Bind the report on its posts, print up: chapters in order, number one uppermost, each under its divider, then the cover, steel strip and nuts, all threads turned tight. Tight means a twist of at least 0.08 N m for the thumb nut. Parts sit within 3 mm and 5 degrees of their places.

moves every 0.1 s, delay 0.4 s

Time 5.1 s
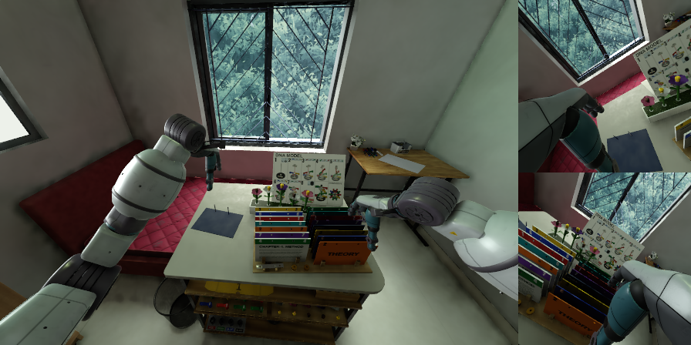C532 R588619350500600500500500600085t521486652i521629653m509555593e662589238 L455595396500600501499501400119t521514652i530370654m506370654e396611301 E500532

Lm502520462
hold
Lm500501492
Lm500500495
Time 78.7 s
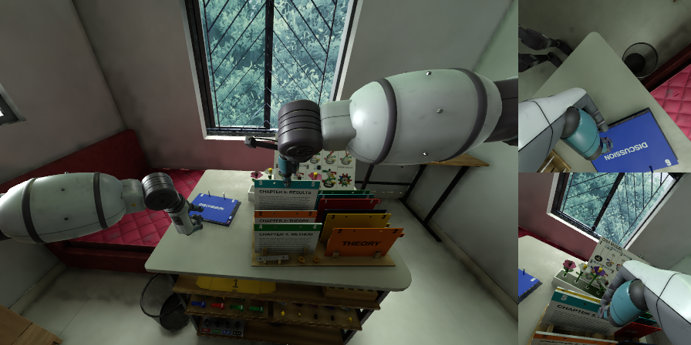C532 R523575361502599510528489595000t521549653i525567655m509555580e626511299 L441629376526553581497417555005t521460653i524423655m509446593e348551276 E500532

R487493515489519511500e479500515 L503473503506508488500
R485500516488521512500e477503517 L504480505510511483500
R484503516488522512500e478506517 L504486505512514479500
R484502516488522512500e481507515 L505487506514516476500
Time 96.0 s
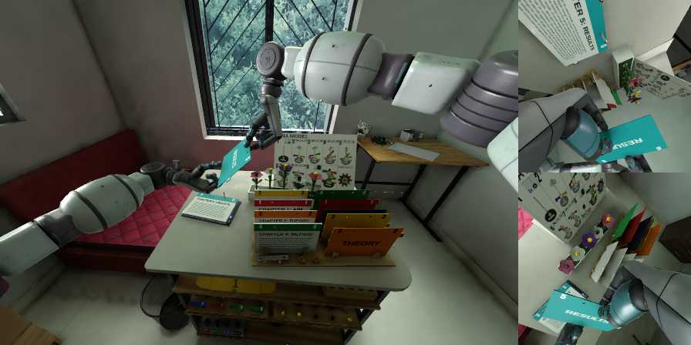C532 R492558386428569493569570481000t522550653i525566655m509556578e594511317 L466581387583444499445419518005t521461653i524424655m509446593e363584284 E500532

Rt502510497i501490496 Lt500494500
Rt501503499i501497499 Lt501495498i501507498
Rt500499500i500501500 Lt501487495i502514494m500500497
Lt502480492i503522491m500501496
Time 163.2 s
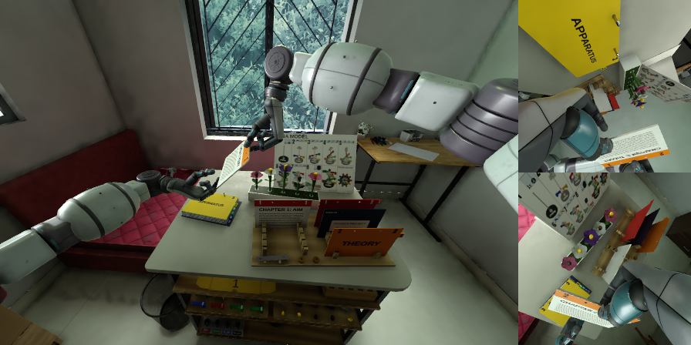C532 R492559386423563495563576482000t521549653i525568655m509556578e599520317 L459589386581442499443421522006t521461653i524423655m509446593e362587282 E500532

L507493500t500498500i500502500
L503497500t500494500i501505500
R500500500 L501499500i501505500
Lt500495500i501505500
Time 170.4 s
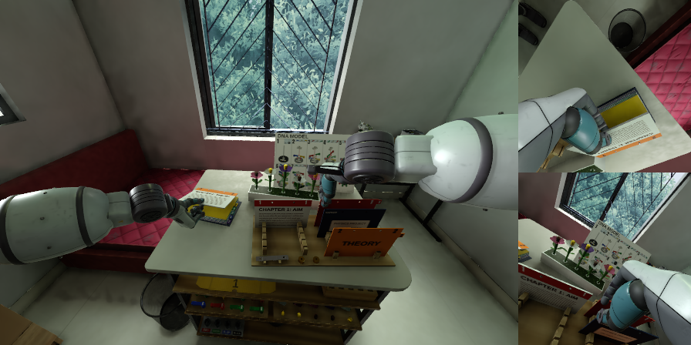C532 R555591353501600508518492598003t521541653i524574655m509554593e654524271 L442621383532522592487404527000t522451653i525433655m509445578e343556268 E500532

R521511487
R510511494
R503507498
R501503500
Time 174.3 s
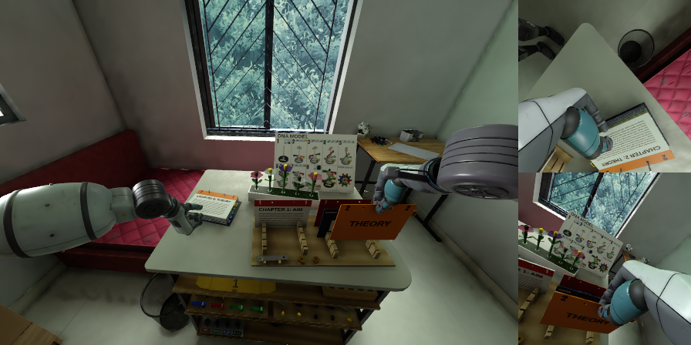C532 R583578336503599511527489596000t521551653i526566655m509555580e669531237 L441626377530541586492411545004t522459653i524424655m509446581e344554271 E500532

R456492528490519509500 L502473505506510490500m500500503
R451500530489521510500e459472565 L503480505509514485500m500500503
R454502527490520509500t503514495e461477555 L504486505511516483500
R459502524491518509500e463479544 L505488505511516483500m500499502
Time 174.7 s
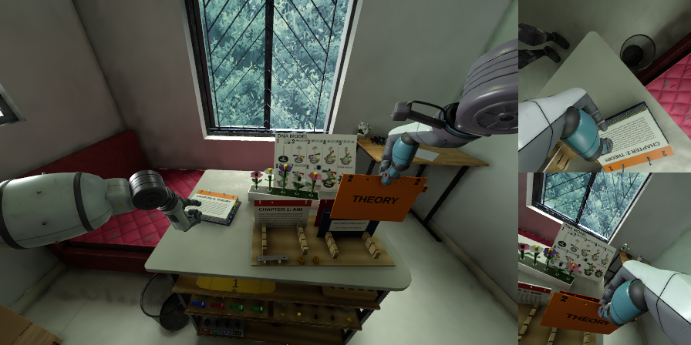C532 R578558339499600506535495594000t521551653i526566655m509556579e665523247 L441619376531543585493412547006t521461653i523422655m509447588e344550270 E500532

R463502522491517509500e466483537 L506490505511516483500
R465501521492516508500e467488534 L506492505511515484500
R465502521492515508500e468492531 L505492507511514484500
R463502522492516508500 L506492507512516484500
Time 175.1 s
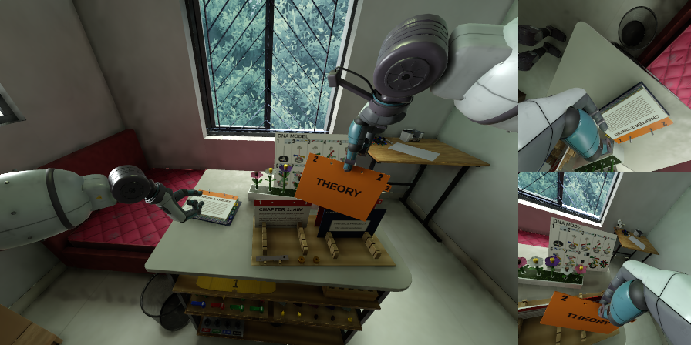C532 R558556350484599493560515579000t522551653i526566655m509556579e650512273 L444609378553526581484410540006t521461653i523422655m509447592e340551262 E500532

R461502523492517509500 L507491507513518485500
R459502525491518510500 L508490508513519484500
R456503527490520511500e461504531 L510489510515521484500
R452504528489522511500e458504530 L512488511516522483500
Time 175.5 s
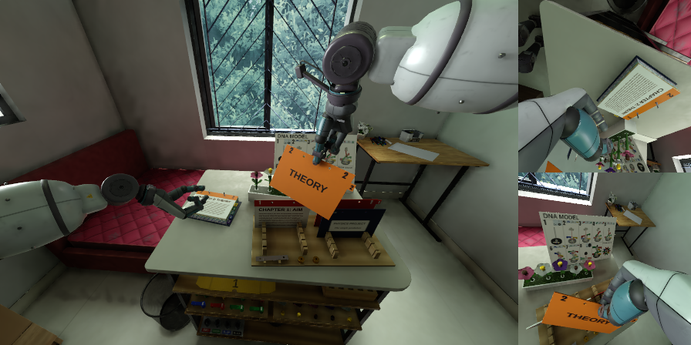C532 R541557359469594486574533559000t522551653i526566655m509556579e634506289 L447603380573499568470410531007t521461653i523422655m509446593e338557258 E500532

R451503528489522511500e459506527 L512487511516522483500
R452504526489521511500e460509525 L511488510515520485500
R456503524490520511500e464510521 L510491507512516488500
R463502520492517509500 L508493505508511491500
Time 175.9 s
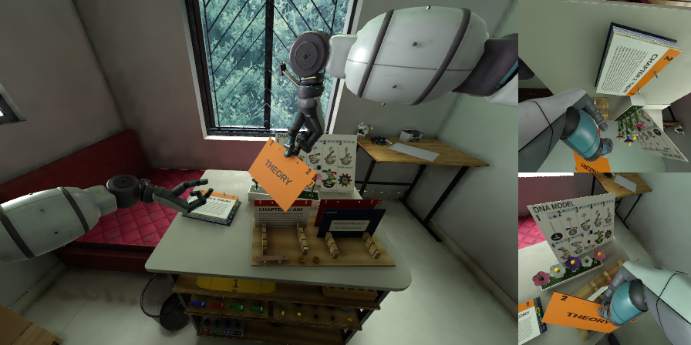C532 R522557370451586484580551530000t522551653i526566655m509556579e618507303 L452597382586470542458413525007t521461653i523422655m509446593e344572263 E500532

R476501513495512507500 L505496502504506496500
R486500506498507504500 L502498500502502499500
hold
R500499500t504514495
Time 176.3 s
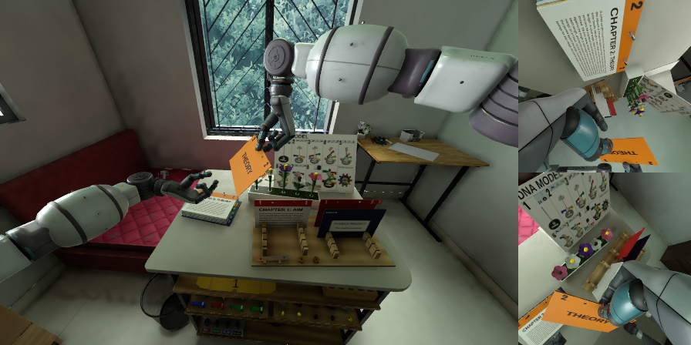C532 R500558382434574489575566494000t522551653i526566655m509556579e600510314 L456591384584447508446418521007t521461653i523422655m509446593e357584277 E500532

hold
R501500501500500501500
hold
R500500500
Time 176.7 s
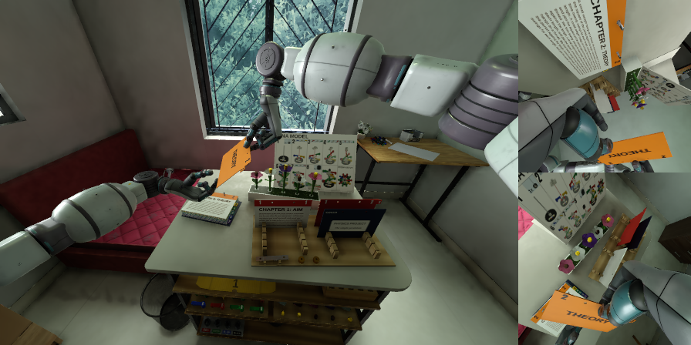C532 R492559386429570493570569482000t522551653i526566655m509556579e594513317 L457590385582443501444420521007t521461653i523422655m509446593e361586280 E500532

hold
hold
L503497502
L506494503501501500500
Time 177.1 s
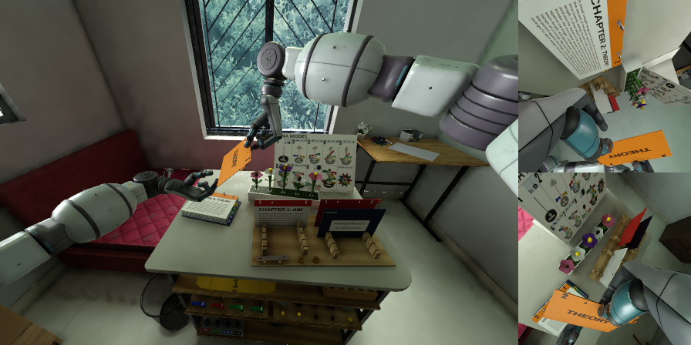C532 R492558386428569493569570482000t523550653i526566655m509556579e595513317 L457590385582443501444420521007t521461653i523422655m509446593e361586280 E500532

L510490503502501500500
L513488503
L515487502501500501500
L514488501
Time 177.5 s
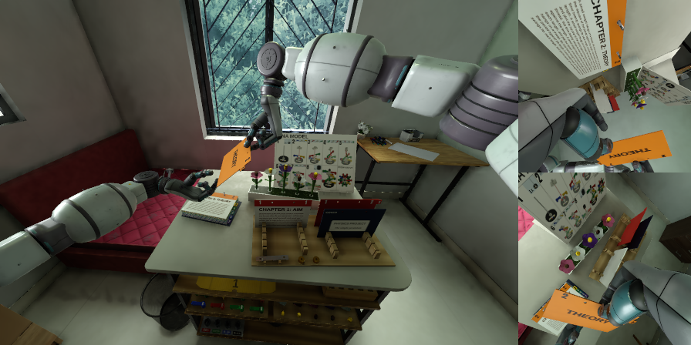C532 R492558386428569493569570482000t523550653i526566655m509556579e595513317 L458589385582443501444420521007t521461653i523422655m509446593e361586280 E500532

L511491501
L507494500t500499500i500501500
L504497500t500495500i500504500
hold
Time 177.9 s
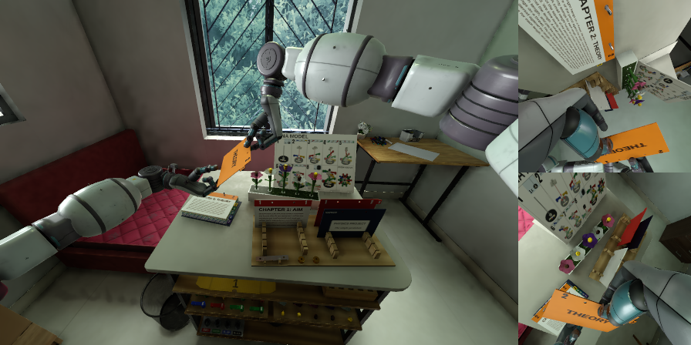C532 R492558386428569493569570482000t523550653i526566655m509556579e595513317 L463584386583444499445419520007t521461653i523422655m509446593e363585283 E500532

L500500500t500496500i501504500
Lt500496500i501504500
Lt500496500i501504500
Lt500496500i500504500
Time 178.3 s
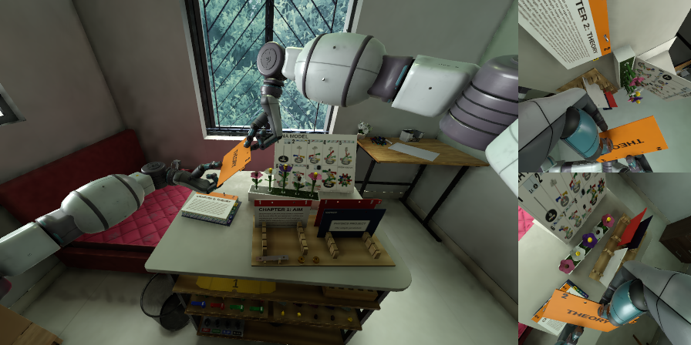C532 R492558386428569493569570482000t523550653i526566655m509556579e595513317 L467581386583444499445419520005t521460653i524423655m509446593e363585284 E500532

Lt500496500i500504500
Lt500496500i500504500
Lt500498500i501504500
Lt500493497i501508497m500500499
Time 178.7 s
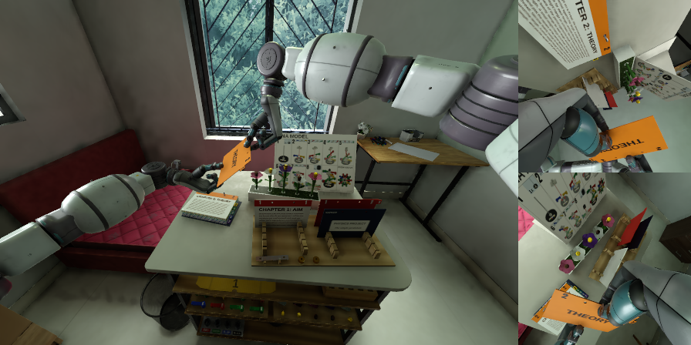C532 R492558386428569493569570482000t523550653i526566655m509556579e595513317 L467581386583444499445419520000t522454653i525429655m509446593e363585284 E500532

Lt502485494i503515494m500500496
Rt503510497i501490496 Lt503478491i504520491
Rt501503499i500497499 Lm500500496
Rt500499500i500501500 Lt502480492i502520491m500500496
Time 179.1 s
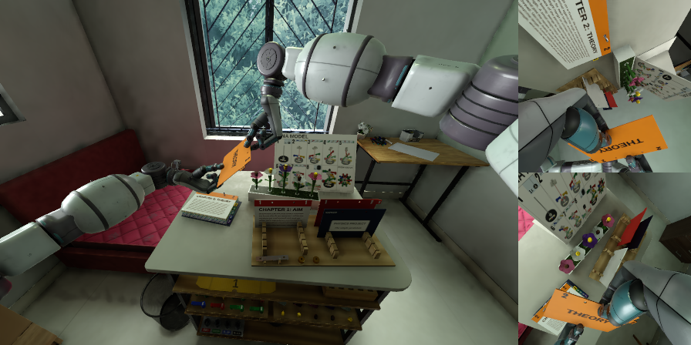C532 R492558386428569493569570482000t523550653i526566655m509556579e595513317 L466582386583444499445419520000t522451654i525432656m509446593e363585284 E500532

Lm500500496
Ri500501500 Lm500500496
Rt501500500
Rt501497500i500503500 Lm500500496
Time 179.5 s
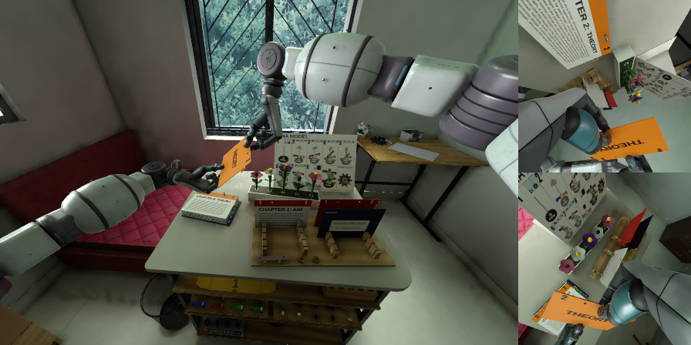C532 R492558386428569493569570482000t522550653i526567655m509556579e595513317 L467581386583444499445419520000t523449652i528434655m509446588e363585284 E500532

Rt501495500i500504500
Rt500497500
Rt499498500i499502500m500499505 Lt504480492m500499498
Rm500498509
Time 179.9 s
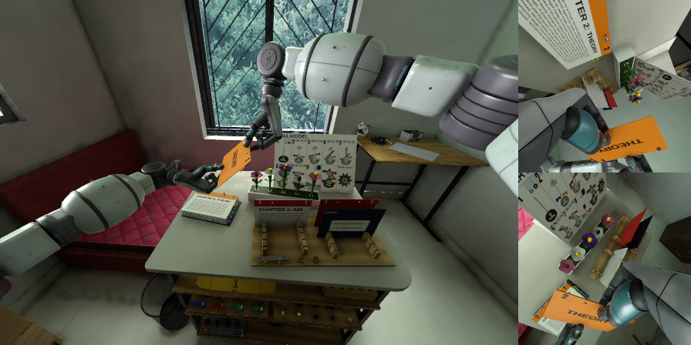C532 R492558386428569493569570482000t522548653i526569655m509556579e595513317 L467581386583444499445419520000t521449652i525434654m509446583e363585284 E500532

R504497500t499499500i499500500m500498509
R508493500t499499500i499500500m500500507 L499500500
R513488501501498499500m500501505 L497502498498497502500
R515486501502494498500 L494504495496493505500e483490485
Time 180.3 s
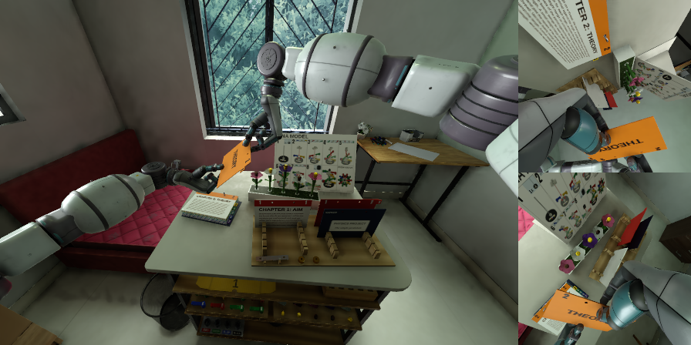C532 R492558386428569493569570482000t523545653i526573655m509555580e595513317 L467582386583444499445419520000t521449652i525434654m509445580e363585284 E500532

R513490501504488497500 L489507490493488508500e472482474
R508497501507482495500m500500501 L485509487490483511500
R504503500510476494500 L482511485488480514500
R501506500512472493500e499496499 L482511485488479515500
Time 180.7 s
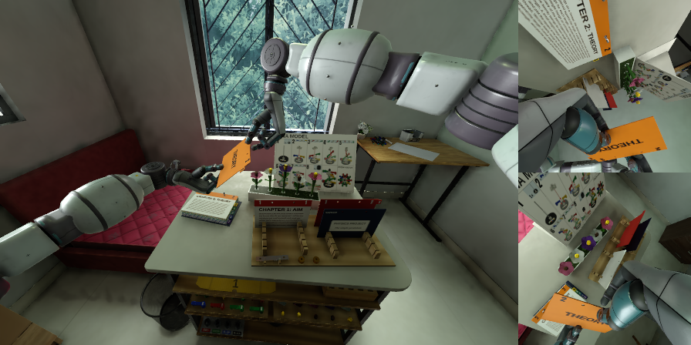C532 R496556386428569493569570483000t522544653i524573655m509554591e596512316 L466582386583445501446418520000t521449652i525434654m509445579e362584283 E500532

R501508500512471493500e500494498 L483511485488479515500
R501508499512472493500e502496498 L485512486487480514500
R502508499511475493500e504496497 L486510487488481513500
R501507499511477493500 L487509488489482513500
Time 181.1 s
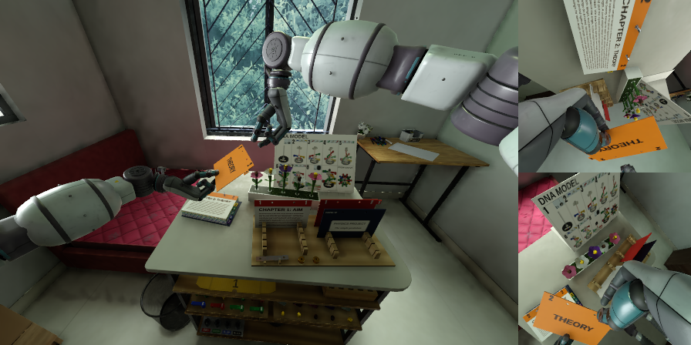C532 R500554386436575482575566509000t522544653i524573655m509554593e597510315 L461587383587460528454413519000t521449652i525434654m509445579e349575270 E500532

R500506499511478494500 L488508490490483512500
R500506498511479494500 L489509491490484511500
R501507498511479493500 L489510491489484511500
R501507498512478493500 L489510490489482512500
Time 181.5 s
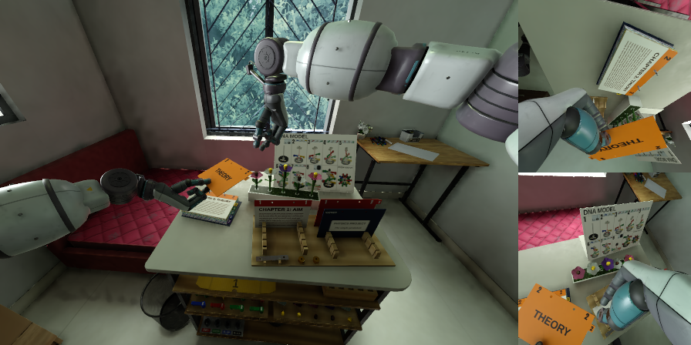C532 R502558386455585473568552551000t522544653i524573655m509554593e597508315 L453593378579486559466409523000t521449652i525434654m509445579e339559258 E500532

R500507497513477493500e512496493 L488510490488481513500
R500507497514476492500 L489512491489481513500
R501508496515475492500 L490516492490482512500
R501514496513477493500 L492523495492486509500
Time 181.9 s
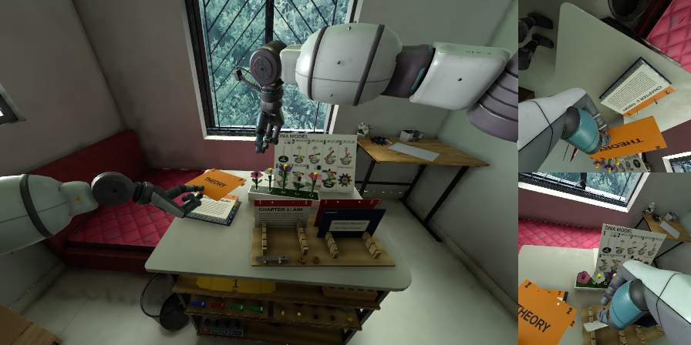C532 R503561385473593475551535578000t522544653i524573655m509554593e600508313 L447598374563508577476407529000t521449652i525434654m509445579e336549255 E500532

R502521498511481494500 L495527498494492506500t505480492i503519492m500499499
R501532499507487496500e510513498 L497530499497496503500e506507509
R500541499503494499500e506516502 L499528500e503506506
R499541500501498500500e502518504 L500520500
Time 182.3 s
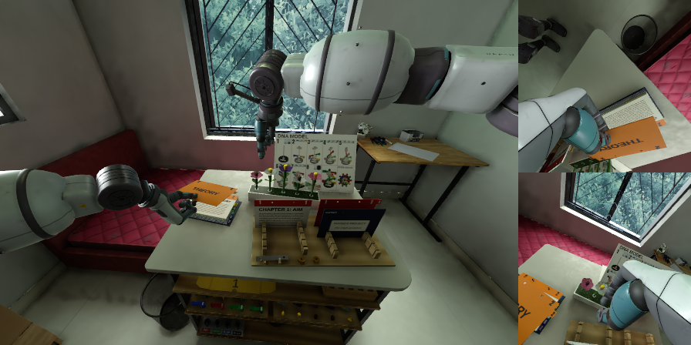C532 R504565384492599489521512597000t522544653i524573655m509554593e606507311 L441604370537529588483409537000t521449652i525434654m509445579e338546259 E500532

R500537500e502518504 L500512499
R500524500 L500505499
R500512499
R500504499
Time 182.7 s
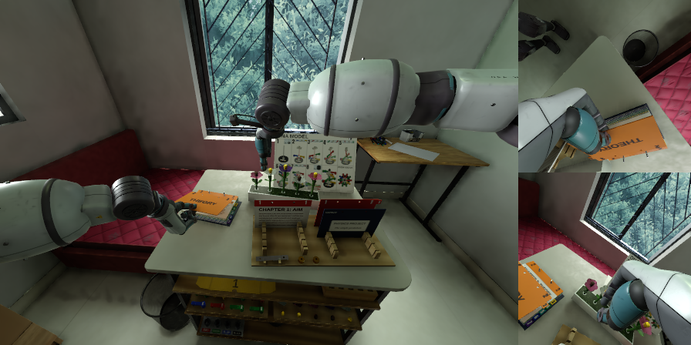C532 R504577384500600500501500600000t522544653i524573655m509554593e610513310 L439616370528535589485410540000t521449652i525434654m509444578e340549263 E500532

R500501500
hold
hold
hold
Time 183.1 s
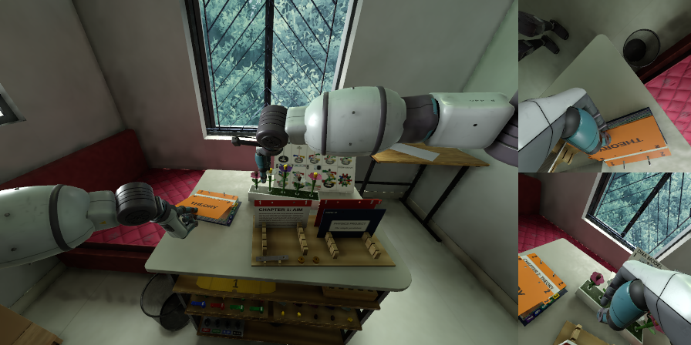C532 R504589384500600500500500600000t522544653i524573655m509554593e610518311 L439620369528535589485410540000t521449652i525434654m509444578e340550263 E500532

hold
L500500500
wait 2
R507501494501503500500t500498500i500502500 L501496505
R515502486503506500500 L503491510501499500500
R525504475504511499500e519496488 L505488516502498501500
R533506468505515499500 L507489520
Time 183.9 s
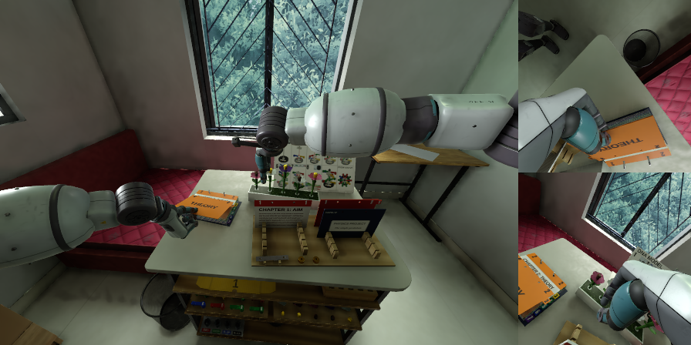C532 R504589384500600500500500600000t522544653i524573655m509554593e611519311 L439620369528535589485410540000t521449652i525434654m509444578e340550263 E500532

R533508469505514499500 L507495522
R527512475504512499500 L506502521501500500500
R516513485502508499500 L504507515
R507512493e501500499 L501509508
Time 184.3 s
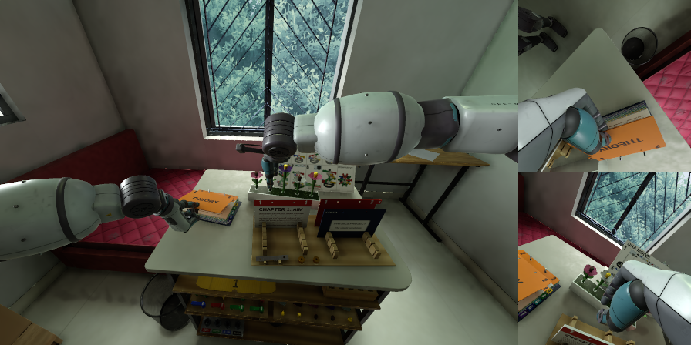C532 R512590376500600505513495599002t521542653i524575655m509554593e615518308 L441616375526534590485409539000t521449652i525434654m509444578e341549266 E500532

R501507497500501499500e498498501 L499510503
Re499500501 L499510500
L500510499
L501508500e502501502
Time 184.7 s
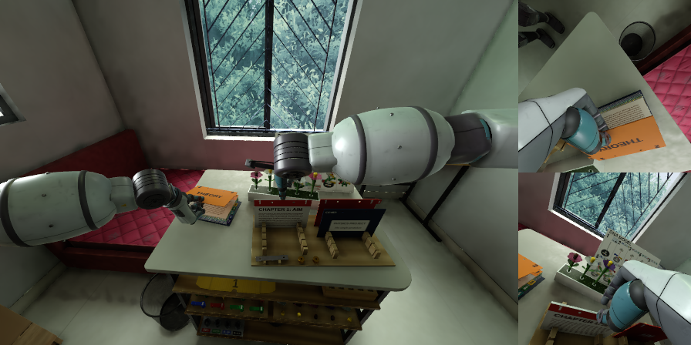C532 R522595367502599510527490596003t521542653i524575655m509554593e623521303 L443617382526534590485409538000t521449652i525434654m509444578e345551272 E500532

L501507500e502498503
L500504501t506480492e502501502
L500502500e501502501
hold
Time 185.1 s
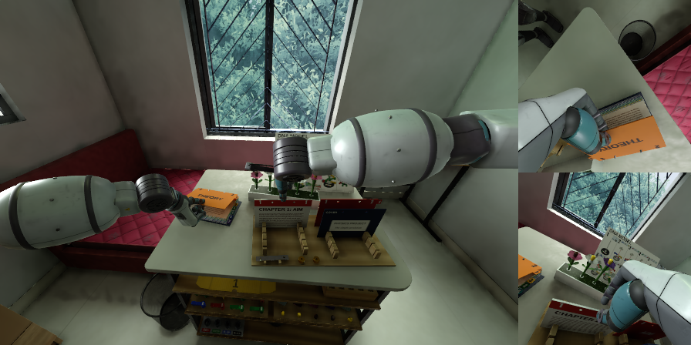C532 R522596367502599510528489595003t521542653i524575655m509554593e623520304 L443621383526533591485409538000t521449652i525434654m509444578e346552273 E500532

hold
hold
hold
R501504501 L500502500
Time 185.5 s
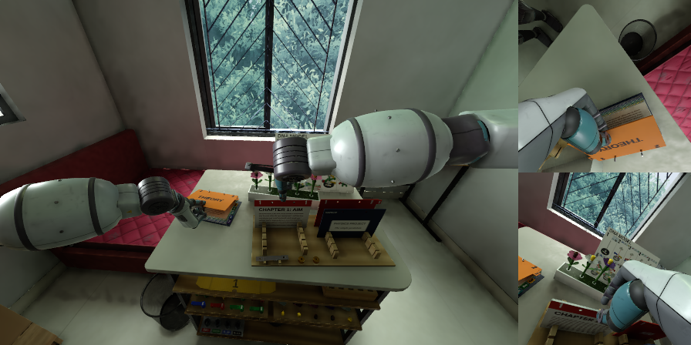C532 R522596367502599510528489595003t521542653i524575655m509554593e623520304 L443623383526533591485409538000t522449652i525434654m509444578e346552274 E500532

R501507502 L500503500
R501511503 L500503500
R500513503 L500502500
R500512502 L500502500
R500509501
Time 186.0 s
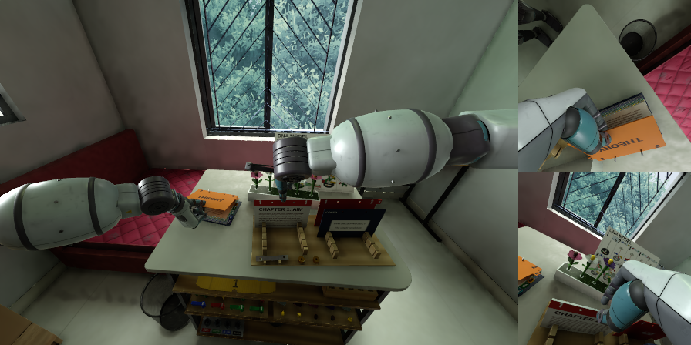C532 R522597367502599510528489595003t521542653i524575655m509554593e623521304 L443623383526533591485409538000t522449652i525434654m509444578e346552274 E500532

hold
R500502500t500502500i500498500 Lt505485494i503514494
Rt500505500i500494500 Lt502495498i501505498
Rt500505500 Lt500501500i499500500
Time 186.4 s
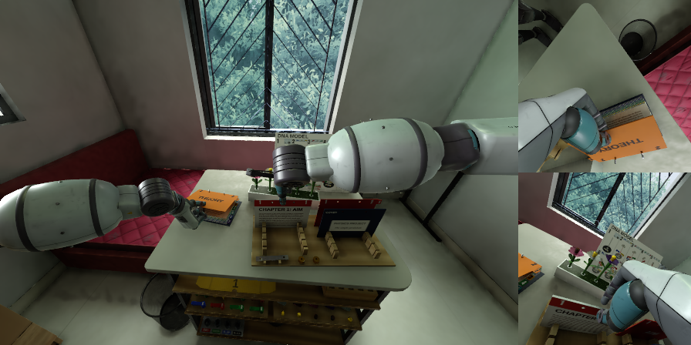C532 R523602368503599510528490596003t521542653i524575655m509554593e622524305 L443624383526533591485409538000t522449652i525434654m509444578e346553274 E500532

Rt500505500i501494500 Li499500500
Rt500504500i501494500 Li500499500
Rt500501500i501497500 Lt500501500
Rt500505498i501493497m500500499 Lt501503500i500497500
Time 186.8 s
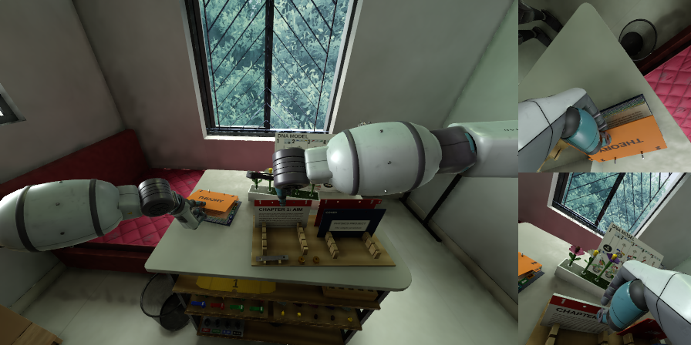C532 R523603368502599510528489595000t522544653i524573655m509554593e622525305 L443624383526533591485409538000t522450652i526433654m509444578e346553274 E500532

Rt501511496i502488495m500499496 Lt500504500i499496500
Rt502516494i503485494
Ri502486495m500500496 Li500499500
R500499500m500500496
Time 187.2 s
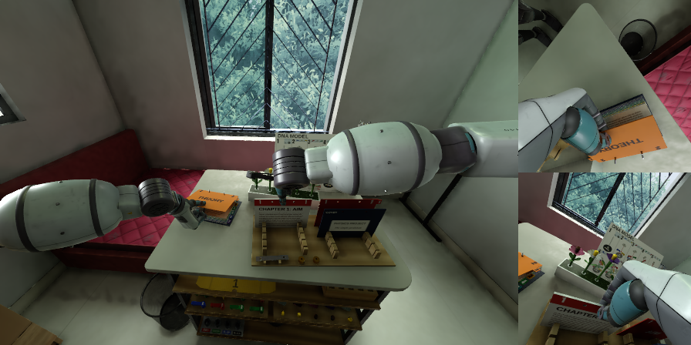C532 R523603368502599510528489595000t521547654i525568656m509554593e622525305 L443624383526533591485409538000t521452653i525431655m509444578e346553274 E500532

R500495500i502485494m500500496 L500500498498500501500
R500490500m500500496e501491498 L499500496496500501500
R500479500 L498500494494500501500
R500468500m500500496 L498501491491500502500
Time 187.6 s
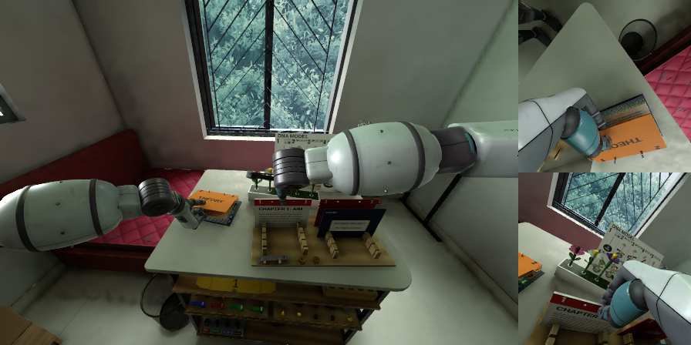C532 R523603368502599510528490595000t521549653i526567655m509554589e622525305 L443624383526533591485409538000t521455653i524427655m509444578e346553274 E500532

R500458500e503480493 L498502489490500503500
R500450500m500501497e503473491 L498500490490500503500t500501500i499499500m500500502
R500443499e502472490 L497500492491500503500t500505500i499496500m500501506
R500441500e501473490 L498498494493500502500i499496500m500502509
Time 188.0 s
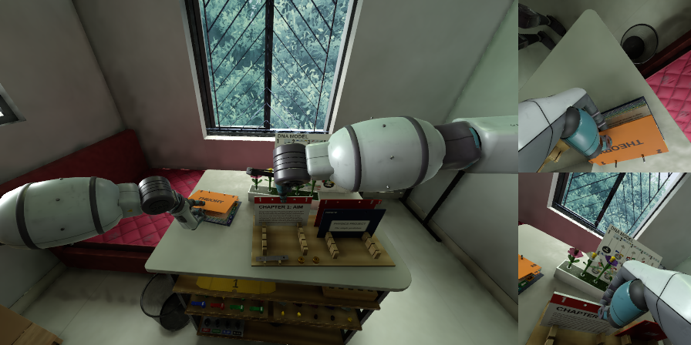C532 R523599368502599510528489595000t521548653i526566655m509554584e622522304 L443625381526538589486411543000t521455653i524428655m509444578e347552274 E500532

R499446501498502501500m500501499e497476493 L499492497496499501500i500497500m500501505
R497452502497504502500e494478496 L500482500498500500500t500502501i500498500m500502505
R493467505495509505500e488485503 L500474500501502498500m500501505
R489481508492514508500e482493510 L501469501503504495500
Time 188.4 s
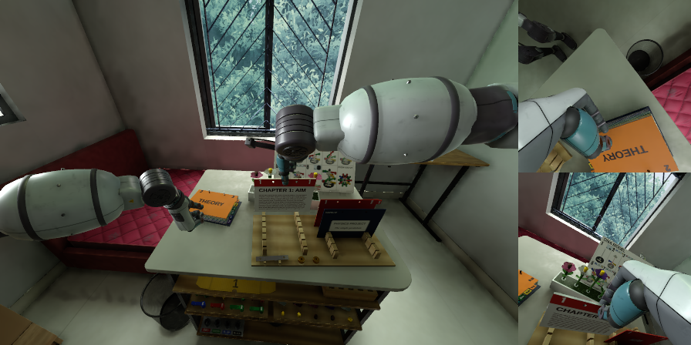C532 R523577368502599511528489595000t521548653i526566655m509555580e624512300 L442625377524552582490417555001t521457653i524426655m509444581e348550276 E500532

R486493511489519510500e479498514 L502473503507508490500
R485500512488521512500t503514496e478501515 L504481504511513484500m499499502
R484502512488521512500 L504487505513516481500
R485502511488521512500 L505489505515517479500
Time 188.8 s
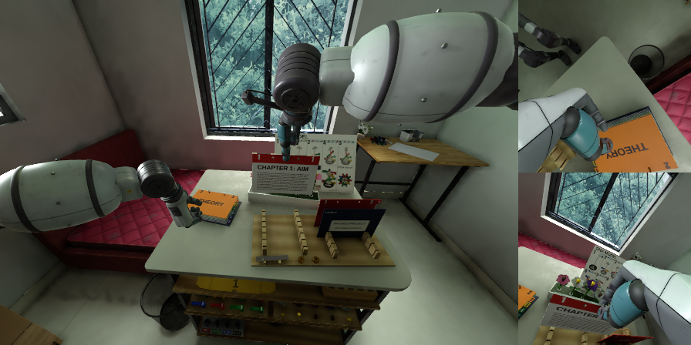C532 R521558369499600506535495594000t521548653i526566655m509556579e621503299 L441619376525554581490419557006t521461653i524423655m509447589e347547276 E500532

R487502510489519511500 L505491506515516480500
R489503510490518510500 L504492506514515482500
R489503509491517510500 L505492506513515483500
R489502508491517510500e489507508 L505493507513515483500
